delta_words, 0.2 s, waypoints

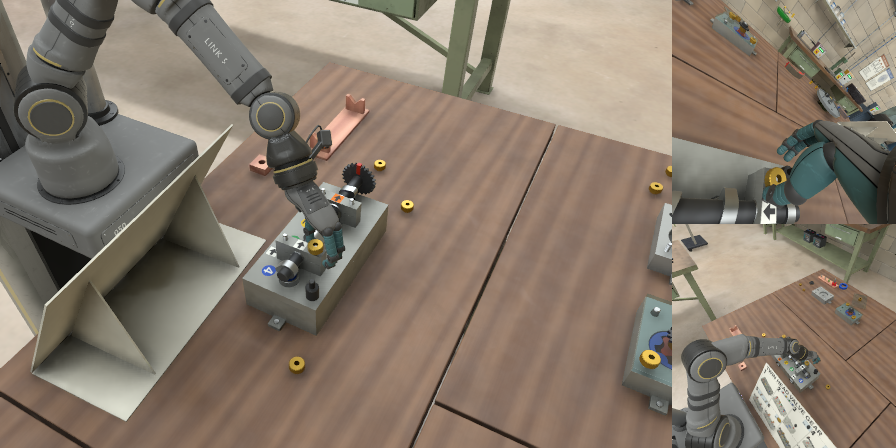R -17 660 613, 0 100 0, 54 0 -84, 41, tips 8 10 104, 18 63 105, 3 63 105. Base. Camera 1635, 0 70 71, 100 0 0

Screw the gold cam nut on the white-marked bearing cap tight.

R left 3 down 1 away 32 tipaway 0 close 6t507507500i500501500m500500501 B500500500
